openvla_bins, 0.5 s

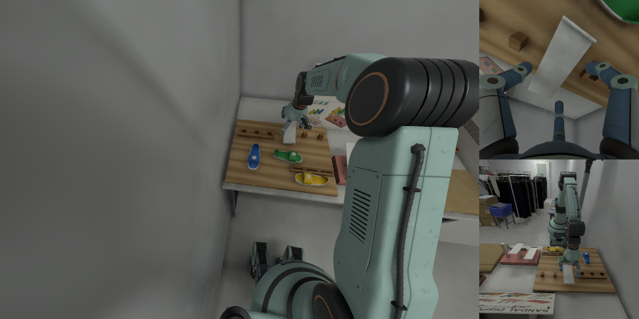R 236 -165 761, 2 33 94, -99 -11 6, 93, tips 0 -55 147, 47 27 147, -47 27 147. Base. Camera 1465, 0 -52 -85

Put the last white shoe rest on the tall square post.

128 140 146 128 128 128 167 128 128 128 128 128 128 128 128 128 128 128 128
